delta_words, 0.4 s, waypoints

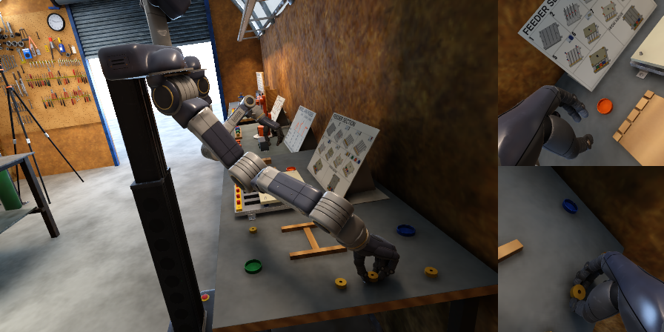R 227 501 546, -1 100 0, 95 1 31, 18, tips 15 30 124, 24 62 126, 6 64 125, -10 43 56, -22 42 51. L 75 376 1386, 0 100 0, -96 0 29, 27, tips 15 -26 124, 24 -68 126, 6 -68 125, -10 -41 66, -21 -39 59. Base. Camera 519, -5 33 94, 99 14 0

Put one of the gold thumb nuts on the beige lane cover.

R up 109 away 1 close 14t501509498i499494499m500496498r500500501l501499501 L right 0 tipaway 0 close 1t500500500i500500500m500500500r500500499l500500500 B500500500
